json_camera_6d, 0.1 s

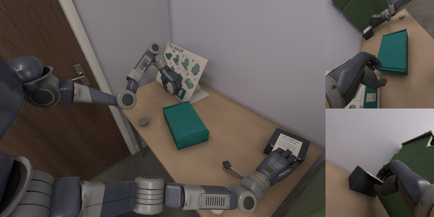R 447 187 578, 80 1 60, 32 -85 -42, 22, tips 15 28 124, 21 65 125, 4 65 125, -12 66 122, -27 68 110. L 44 -95 847, 9 77 63, -76 -36 54, 40, tips 15 -19 124, 21 -74 125, 4 -74 125, -13 -76 122, -27 -77 109. Base. Camera 649, -12 -74 -66
{"right": {"position": [0.447, 0.187, 0.578], "rotation": [-0.508, -0.528, 0.680, 0.323, -0.849, -0.418], "gripper": 0.022, "thumb": [0.015, 0.028, 0.124], "index": [0.021, 0.065, 0.125], "middle": [0.004, 0.065, 0.125], "ring": [-0.012, 0.066, 0.122], "little": [-0.027, 0.068, 0.110]}, "left": {"position": [0.044, -0.095, 0.847], "rotation": [-0.638, 0.531, -0.558, -0.765, -0.355, 0.537], "gripper": 0.040, "thumb": [0.015, -0.019, 0.124], "index": [0.021, -0.074, 0.125], "middle": [0.004, -0.074, 0.125], "ring": [-0.013, -0.076, 0.122], "little": [-0.027, -0.077, 0.109]}, "base": [0.000, 0.000, 0.000]}

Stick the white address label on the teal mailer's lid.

{"right": {"position": [0.460, 0.180, 0.583], "rotation": [-0.508, -0.527, 0.681, 0.324, -0.850, -0.416], "gripper": 0.022, "thumb": [0.015, 0.028, 0.124], "index": [0.021, 0.065, 0.125], "middle": [0.004, 0.065, 0.125], "ring": [-0.013, 0.066, 0.122], "little": [-0.027, 0.068, 0.110]}, "left": {"position": [0.044, -0.095, 0.847], "rotation": [-0.638, 0.531, -0.558, -0.765, -0.355, 0.537], "gripper": 0.040, "thumb": [0.015, -0.019, 0.124], "index": [0.021, -0.074, 0.125], "middle": [0.004, -0.074, 0.125], "ring": [-0.013, -0.075, 0.122], "little": [-0.028, -0.077, 0.109]}, "base": [0.000, 0.000, 0.000]}
